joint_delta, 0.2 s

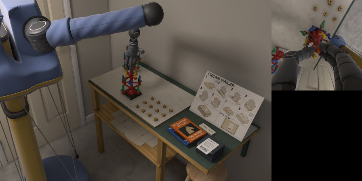R joints 104 30 -118 113 -64 7 -39, 670 -100 245, -7 5 -100, -87 -50 3, 8, tips 0 -15 176, 15 15 177, -15 17 177. Torso joints 886. Base. Camera -224 -1682 1300, 42 71 -57, 86 -51 -1

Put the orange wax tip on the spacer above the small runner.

R500500500500500501500492t500508497i500494497m500492497 B500500500
